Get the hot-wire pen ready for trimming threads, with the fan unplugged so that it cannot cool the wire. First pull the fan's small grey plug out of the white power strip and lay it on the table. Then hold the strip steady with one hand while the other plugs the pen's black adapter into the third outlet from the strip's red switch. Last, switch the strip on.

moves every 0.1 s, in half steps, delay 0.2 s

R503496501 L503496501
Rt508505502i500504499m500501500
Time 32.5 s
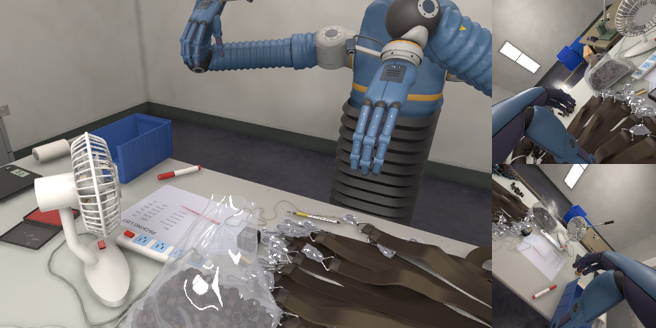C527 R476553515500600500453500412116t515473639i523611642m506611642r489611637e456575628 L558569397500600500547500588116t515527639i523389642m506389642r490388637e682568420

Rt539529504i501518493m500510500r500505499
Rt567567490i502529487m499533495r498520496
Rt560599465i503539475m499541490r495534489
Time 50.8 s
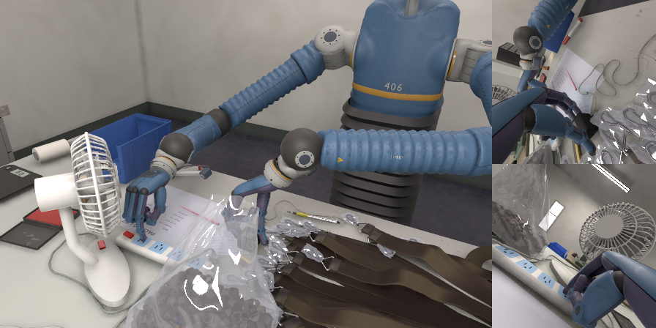C527 R448630413490583444461445426000t522547590i515542642m506535580r491531571e476626579 L506631417491596472589495455050t515495644i524428642m506432642r491469570e653576427

Lt500499500i500501500m500501500
Lt500484502i499507498m500509498r500500498
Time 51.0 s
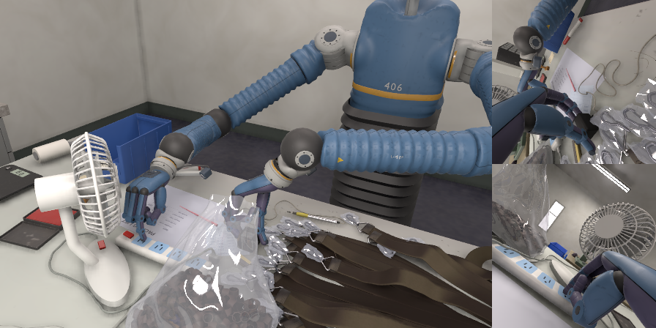C527 R448630413490583444461445426000t522547590i515542642m506535580r491531571e476626579 L506631417491596472589495455049t515495644i524432643m507432642r491469570e653576427

Lt501468502i498514495m499515494r500500496
Lt502457500i497520493m499519492
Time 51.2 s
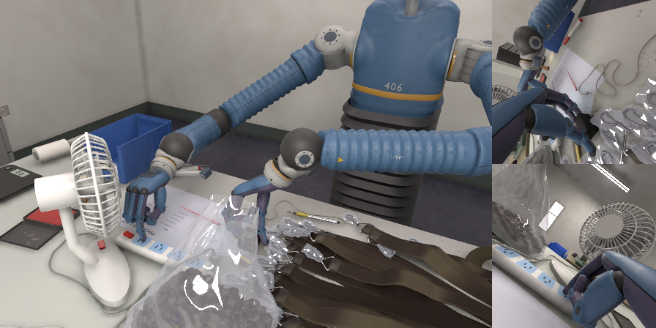C527 R448630413490583444461445426000t522547590i515542643m506535580r491531571e476626579 L506631417491596472589495455048t515495644i524432643m507432642r491469570e653576427

Lm499520491r500499496
Lt503459499i497522492m499522491r500499496
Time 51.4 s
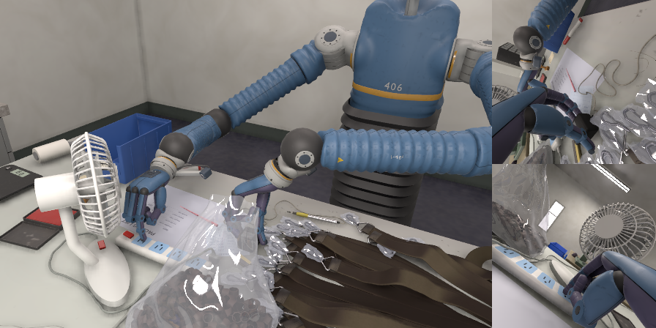C527 R448630413490583444461445426000t522547590i515542643m506535580r491531571e476626579 L506631417491596472589495455043t514491644i524433642m506433642r491469567e653576427

L500492500
Ri499503501 L491472496r500499497
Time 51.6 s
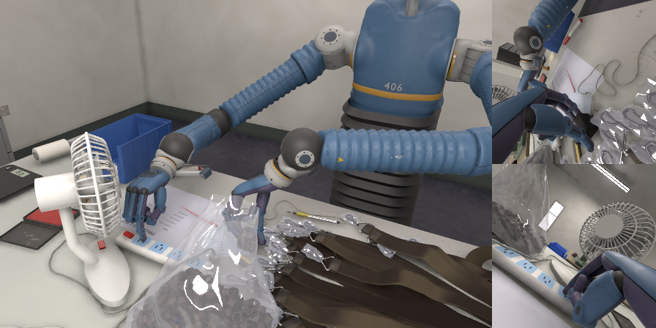C527 R448630413490583444461445426000t522547590i515542643m506535580r491531571e476626579 L507631417491596472589495455041t514489645i523433642m506433642r491468564e653576427

L479452490t503461498i498523492m500522490r500499497
L463442485
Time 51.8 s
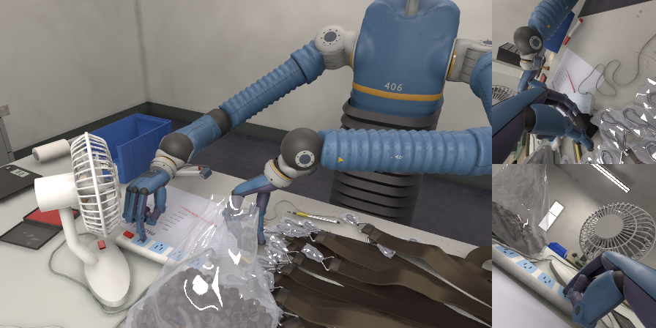C527 R448630413490583444461445426000t522547590i515542643m506535580r491531571e476626579 L506630416491596472589495455041t514488645i523432643m505433643r491468563e652575427

L450450480500498500500r500499497
L439468477e421486531
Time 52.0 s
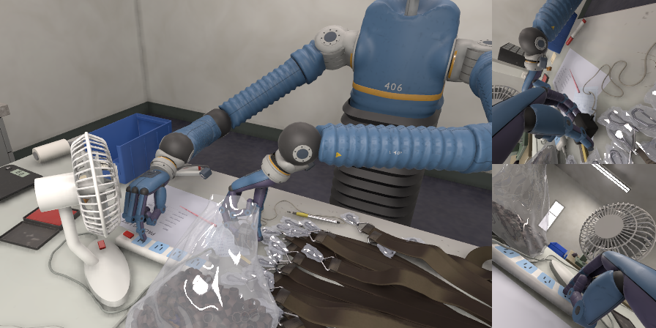C527 R448630413490583444461445426000t522547590i515542642m506535580r491531571e476626579 L503625415491596472589495455041t514489645i523432643m506433643r491467561e648573428

L430484472e412490539
L427494470r500498499
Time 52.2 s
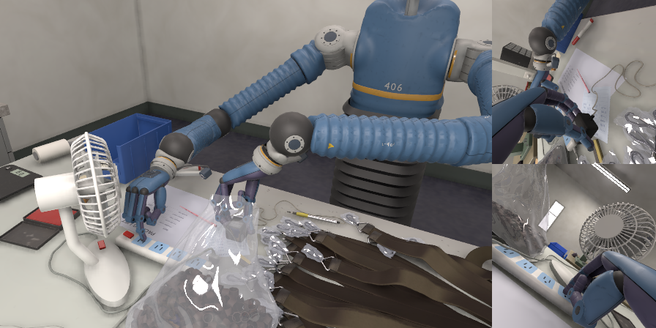C527 R448630413490583444461445426000t522547590i515542642m506535580r491531571e476626579 L497620413492596472589495455041t514489645i523432643m506433643r491466559e640571431

L426496468498498501500
L426498468
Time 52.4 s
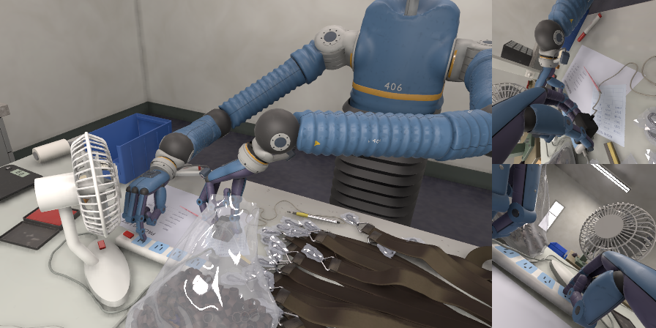C527 R448630413490583444461445426000t522547590i515542642m506535580r491531571e476626579 L487619409492596472589495455041t514489645i523432643m506433643r491465558e630570436

L429498471
L439498477
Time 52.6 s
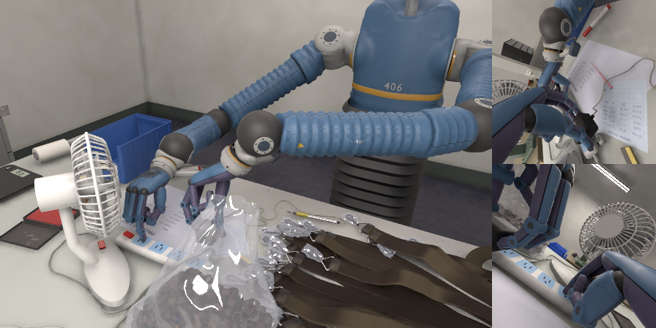C527 R448630413490583444461445426000t522547590i515542642m506535580r491531571e476626579 L481619406492596472590495456041t514489645i523432643m506433643r491464558e619570442

L455496482
L479496490
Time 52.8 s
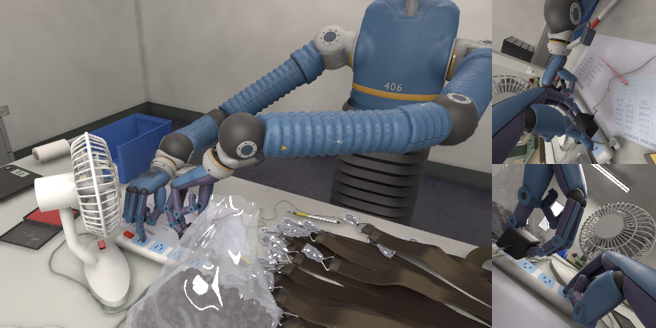C527 R448630413490583444461445426000t522547590i515542642m506535580r491531571e476626579 L473620403492596472590495456041t514489645i523432643m506433643r491464558e608569451

hold
R503512496 L506498499
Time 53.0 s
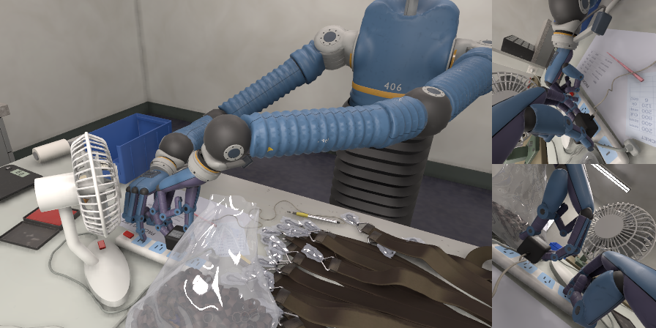C527 R448630413490583444461445426000t522547590i515542642m506535580r491531571e476626578 L468620401492596472590495456041t514489645i523432643m506433643r491464558e602567456

hold
hold
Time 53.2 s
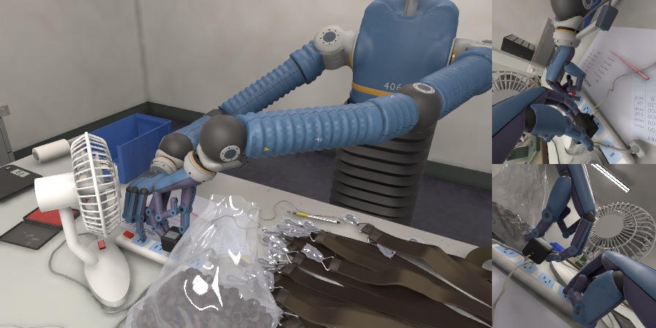C527 R448630413490583444461445426000t522547590i515542642m506535580r491531571e476626578 L468620401492596472590495456041t514489645i523432643m506433643r491464558e603567456

hold
L506496504
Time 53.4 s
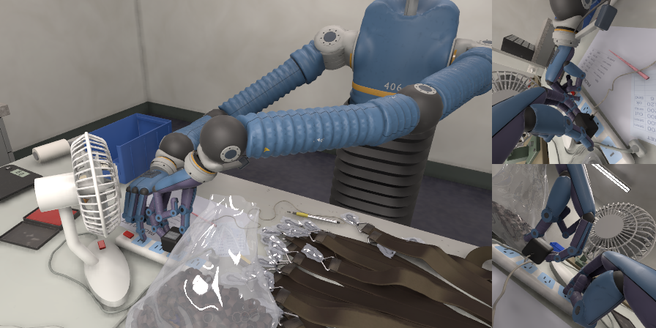C527 R448630413490583445461445426000t522547590i515542642m506535580r491531571e476626579 L468620401492596472590495456041t514489645i523432643m506433643r491464558e603568456

R501512497
L508496503
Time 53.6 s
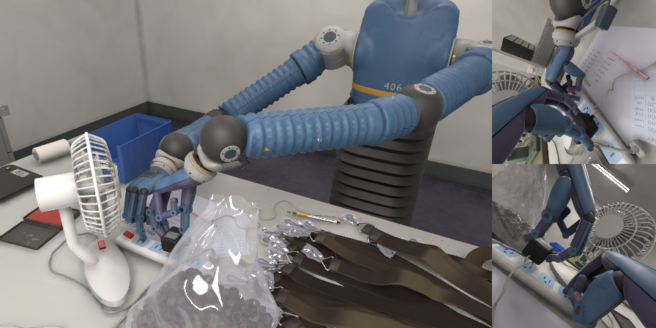C527 R448630413490583444461445426000t522547590i515542642m506535580r491531571e476626578 L468620401492595471590495456041t514489645i523432643m506433643r491464558e603568455

hold
hold
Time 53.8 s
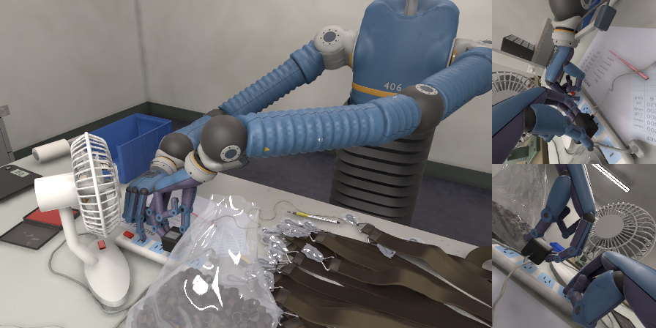C527 R448630412490583444461445426000t522547590i515542642m506535580r491531571e476626578 L469620401492595471590495456041t514489645i523432643m506433643r491464558e604568455

hold
L504498503501502502500
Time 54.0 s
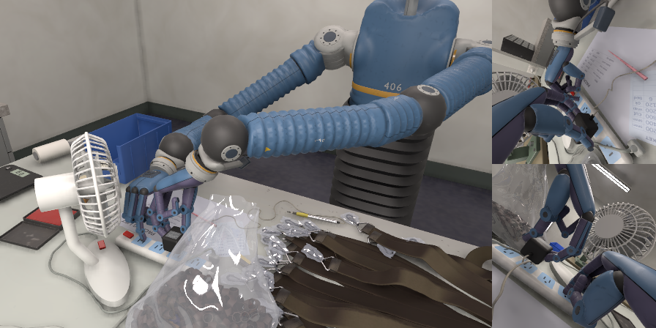C527 R448630412490583445461445426000t522547590i515542642m506535580r491531571e476626578 L469620401492595471590495456041t514489645i523432643m506433643r491464558e604568455

L505498502503504501500
L504500500503504501500
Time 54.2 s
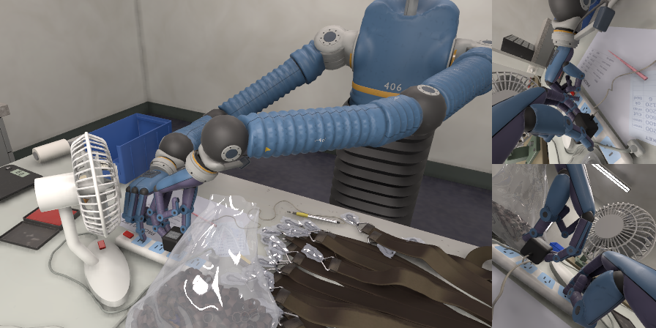C527 R448630412490583444461445426000t522547590i515542642m506535580r491531571e476626578 L469620401491595472590495456041t514489645i523432643m506433643r491464558e604568455

L505498502502506499500
L505500502502506499500
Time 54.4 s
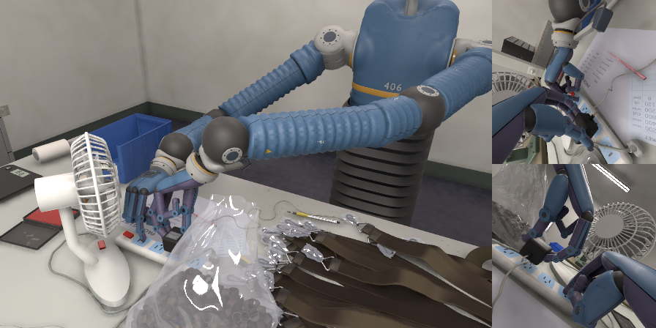C527 R448630412490583445461445426000t522547590i515542642m506535580r491531571e476626578 L469620401491596473589496454041t514489645i523432643m506433643r491464558e603568455

L505500502503504501500
L504504504503504501500
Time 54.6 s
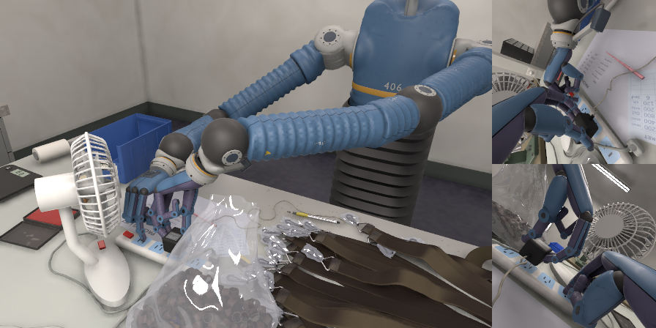C527 R448630412490583444461445426000t522547590i515542642m506535580r491531571e476626578 L469621401490596474588496452041t514489645i523432643m506433643r491464558e602568457

L505508502
L505512502t503462499
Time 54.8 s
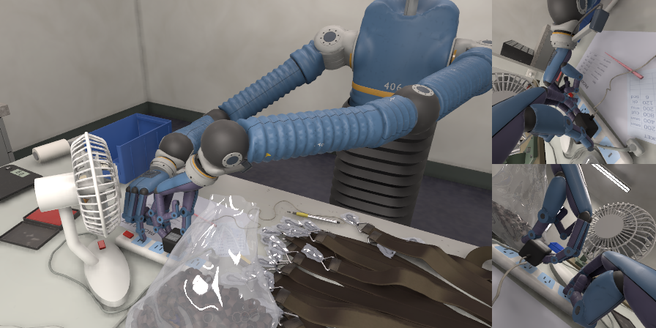C527 R448630412490583445461445426000t522547590i515542642m506535580r491531571e476626578 L469622401490596475587497450041t514489645i523432643m506433643r491464558e601569457

L507516501
L505516502
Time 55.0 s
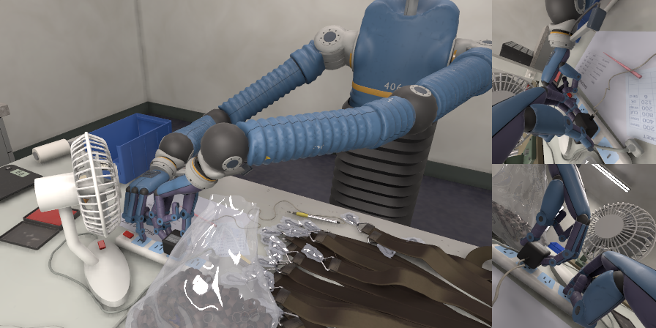C527 R448630412490583444461445426000t522547590i515542642m506535580r491531571e476626578 L469623401490596475587497450041t514489645i523432643m506433643r491464558e601569458

L505514502
L507516501
